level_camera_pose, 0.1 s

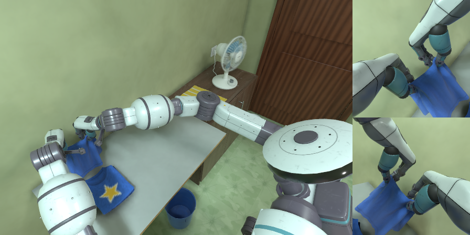R -424 731 650, -31 93 20, -87 -36 32, 0, tips 22 43 154, 33 64 155, 5 62 155. L -503 729 576, -25 93 27, 42 35 -84, 1, tips 21 -40 154, 29 -61 154, 4 -61 154. Camera 970, 0 69 73, 100 0 0
R394683413469593520413464532000t500500500i500500500m500500500 L374682394475593527542535416001t500500500i500500500m500500500

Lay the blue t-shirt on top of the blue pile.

R393685414t504533486i495479490m502488494 L374684395474593528542537417000t504465486i499522490m502510494
